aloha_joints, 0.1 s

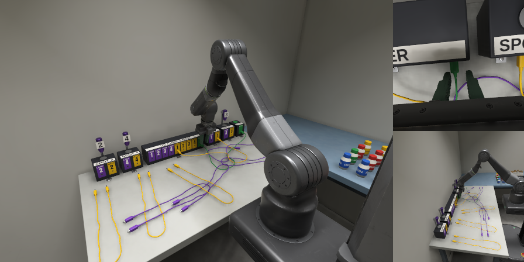R joints 6 57 72 2 39 -7, 679 -123 63, 21 0 -98, 0 -100 0, 27. Torso joints 495. Base. Camera -173 452 585, 78 -48 -40, -53 -85 -2
[0.100, 0.997, 1.258, 0.033, 0.677, -0.120, 0.24, 0.495, 0.000, 0.000, 0.000]

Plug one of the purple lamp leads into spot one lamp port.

[0.148, 0.965, 1.297, 0.004, 0.679, -0.021, 0.24, 0.495, 0.000, 0.000, 0.000]
